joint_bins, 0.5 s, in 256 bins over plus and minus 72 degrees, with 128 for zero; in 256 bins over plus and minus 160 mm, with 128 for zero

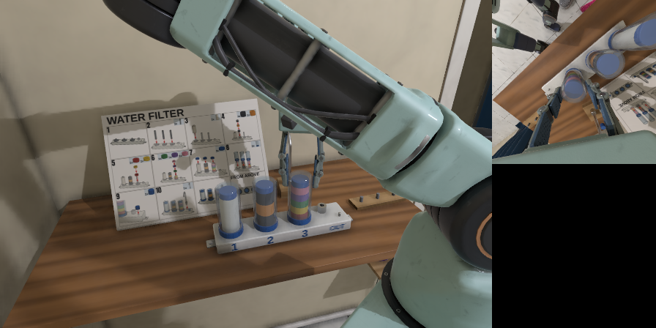R joints -42 56 -89 126 62 70 155, 374 -152 1008, 1 -1 -100, 81 58 0, 55. Torso joints 414. Base. Camera 0 336 1367, 67 -58 -47, -68 -74 -5

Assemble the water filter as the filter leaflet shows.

128 128 128 128 128 128 129 120 128 128 128 128
